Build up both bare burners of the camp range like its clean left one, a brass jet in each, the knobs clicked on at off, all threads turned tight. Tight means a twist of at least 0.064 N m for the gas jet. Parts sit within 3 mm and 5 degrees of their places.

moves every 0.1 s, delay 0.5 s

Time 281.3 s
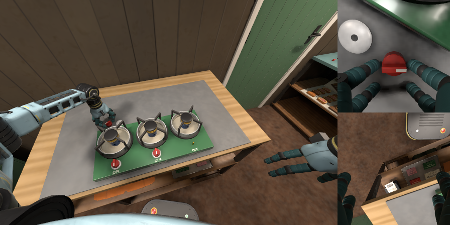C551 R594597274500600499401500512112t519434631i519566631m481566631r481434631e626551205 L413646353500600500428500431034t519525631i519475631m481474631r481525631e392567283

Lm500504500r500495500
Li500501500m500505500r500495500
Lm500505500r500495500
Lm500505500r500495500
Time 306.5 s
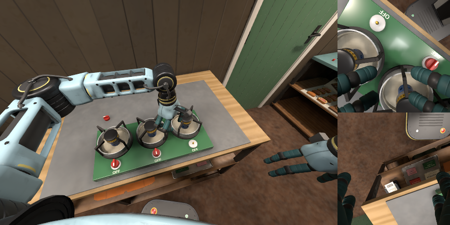C551 R594597274500600499401500512112t519434631i519566631m481566631r481434631e625551205 L500608323513599493444502417037t519527611i519473611m481473611r481527611e419555305

L437511522500476504500
L437510522500476503500
L437510522500476503500
L436510521500476503500
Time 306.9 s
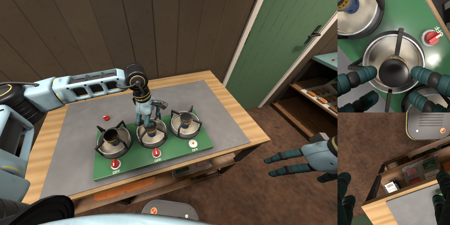C551 R594597274500600499401500512112t519434631i519566631m481566631r481434631e625551205 L477612331511599498471501404037t519527611i519473611m481473611r481527611e403555296

L436510521500475504500
L437510522500475504500
L437510522500476503500
L438512522499476503500e496500495
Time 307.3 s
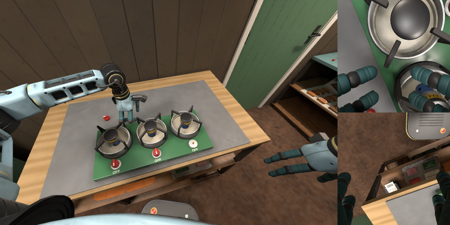C551 R594597274500600499401500512112t519434631i519566631m481566631r481434631e625551205 L455615339508600500501500400037t519527611i519473611m481473611r481527611e394556288

L438515521499477503500e499500499
L442521521499478503500
L448526518500480503500
L463531513500486503500
